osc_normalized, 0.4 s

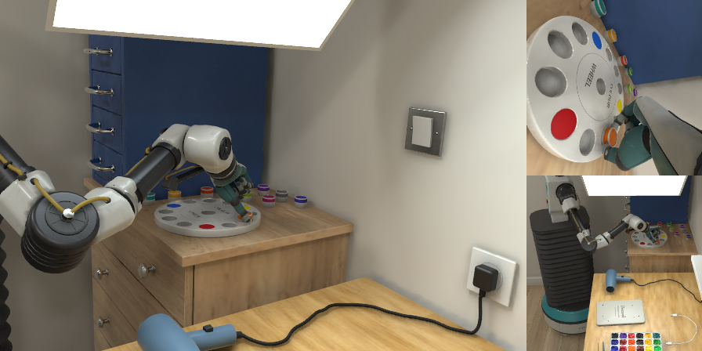R 543 -408 34, 44 -32 -84, 61 79 3, 15, tips 15 26 124, 15 67 125, 6 45 63, -10 43 56, -22 41 51. Base. Camera -275 -1099 377, 77 60 -23, 63 -78 5

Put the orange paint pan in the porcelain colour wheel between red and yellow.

[0.005, -0.007, 0.005, 0.000, 0.000, 0.000, 0.99, 0.000, 0.000, 0.000, 0.000, 0.000, 0.000, 0.000, 0.000, 0.000, 0.000, 0.000, 0.000, 0.000, 0.000, 0.000, 0.000, 0.000, 0.000]
